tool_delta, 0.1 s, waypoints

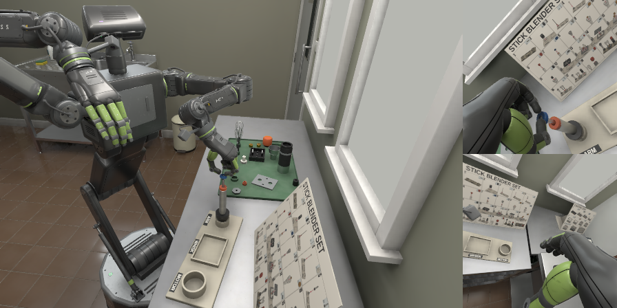R -264 279 564, 0 100 0, 78 0 -63, 96, tips 15 -12 123, 21 106 124, 4 106 125, -13 107 122, -28 104 102. L -9 501 711, 0 100 0, -96 0 29, 3, tips 18 -33 106, 18 -59 107, 6 -44 73, -10 -40 65, -21 -39 59. Base. Camera 721, 2 51 86, 100 -3 0

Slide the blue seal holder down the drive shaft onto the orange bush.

R500500500500500500500 L500500504500501500499t500499500i500499500m500500501r500500500l500500501 B500500500
